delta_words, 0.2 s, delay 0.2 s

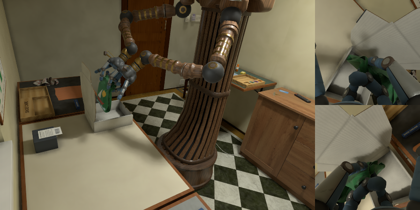R -306 529 1294, -57 66 -48, 55 75 37, 3, tips 0 -13 180, 146 0 157, 0 10 177, 26 0 113. L -232 529 1168, -70 66 -27, -60 -75 -29, 4, tips 0 12 180, 146 0 157, 1 -11 179, 26 0 113. Base. Camera 1568, 4 47 88, 100 -9 0

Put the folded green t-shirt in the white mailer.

R near 1 tipaway 0 close 3t500510494i499500501m500493497r500500499 L down 1 near 1 tipaway 0 close 4t500491495i500500500m500509495r500500499 B505481500
